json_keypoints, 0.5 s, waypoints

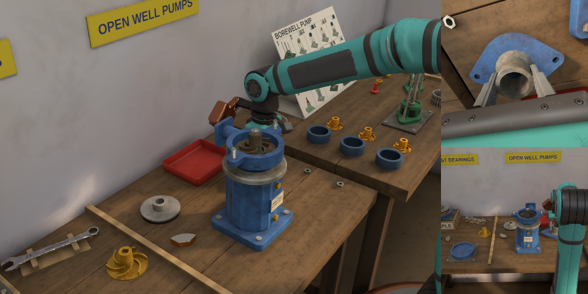R 548 -256 793, 0 0 -100, 38 93 0, 54. Camera 348 779 1480, 25 -81 -53, -96 -29 -1
{"arm": {"points": [548.4, -256.7, 913.4, 534.6, -290.5, 793.3, 562.3, -222.1, 793.5]}}

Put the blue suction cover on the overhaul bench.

{"arm": {"points": [548.3, -256.7, 907.4, 536.5, -285.8, 787.3, 560.4, -226.7, 787.5]}}
